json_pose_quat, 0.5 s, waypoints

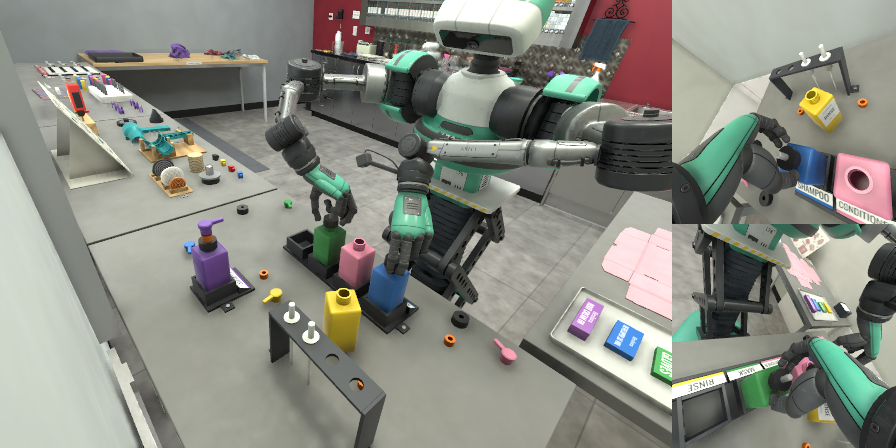R 432 -83 158, 0 1 -100, -68 73 1, 43, tips 15 17 124, 24 76 126, 6 76 126, -10 40 66, -21 39 60. L 435 110 155, 0 0 -100, -75 -66 0, 43, tips 15 -17 125, 24 -76 125, 6 -76 125, -10 -40 66, -21 -40 59. Base. Camera 901 392 561, -61 -59 -53, -73 68 8
{"right": {"position": [0.432, -0.083, 0.158], "rotation": [0.002, -0.365, 0.931, 0.005], "gripper": 0.043, "thumb": [0.015, 0.017, 0.124], "index": [0.024, 0.076, 0.126], "middle": [0.006, 0.076, 0.126], "ring": [-0.010, 0.040, 0.066], "little": [-0.021, 0.039, 0.060]}, "left": {"position": [0.435, 0.110, 0.155], "rotation": [0.002, 0.910, -0.414, 0.002], "gripper": 0.043, "thumb": [0.015, -0.017, 0.125], "index": [0.024, -0.076, 0.125], "middle": [0.006, -0.076, 0.125], "ring": [-0.010, -0.040, 0.066], "little": [-0.021, -0.040, 0.059]}, "base": [0.000, 0.000, 0.000]}

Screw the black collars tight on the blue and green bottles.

{"right": {"position": [0.432, -0.082, 0.157], "rotation": [0.001, -0.540, 0.841, 0.004], "gripper": 0.044}, "left": {"position": [0.433, 0.111, 0.156], "rotation": [-0.001, 0.972, -0.235, 0.000], "middle": [0.006, -0.077, 0.125], "ring": [-0.010, -0.040, 0.065]}}
